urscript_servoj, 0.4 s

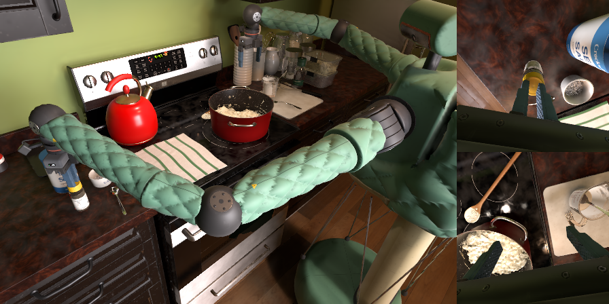R joints 100 21 -83 90 99 -101 71, 778 52 1155, 0 0 -100, 0 -100 0, 110. L joints 46 80 -26 66 75 -105 -151, 624 968 1030, 0 0 -100, 75 -66 0, 14. Torso joints 626. Camera -168 1075 1628, 59 -56 -59, -68 -74 2
servoj([1.7409, 0.3591, -1.4404, 1.5784, 1.7302, -1.7584, 1.2445]) # right
rq_move(0) # right
servoj([0.7954, 1.3882, -0.4519, 1.1515, 1.3041, -1.8303, -2.6407]) # left
rq_move(222) # left
set_torso([0.626])

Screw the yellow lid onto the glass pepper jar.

servoj([1.7432, 0.3564, -1.4396, 1.5736, 1.7319, -1.7613, 1.2431]) # right
servoj([0.7696, 1.3850, -0.4681, 1.1489, 1.3133, -1.8003, -2.8009]) # left
set_torso([0.623])
